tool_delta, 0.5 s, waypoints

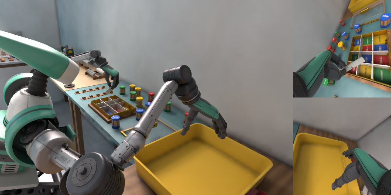R 194 351 551, 0 100 0, 100 0 8, 96, tips 15 -12 123, 21 106 124, 4 106 125, -13 107 122, -28 104 102. L -199 436 1170, 0 100 1, -98 -1 21, 0, tips 15 -38 124, 24 -51 125, 6 -52 125, -10 -42 56, -22 -42 51. Base. Camera 541, 2 39 92, 100 -4 0

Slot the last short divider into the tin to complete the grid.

R500500500 L610432501500500568500t501489496i498506497m500505498r500500500l501500500 B500500500
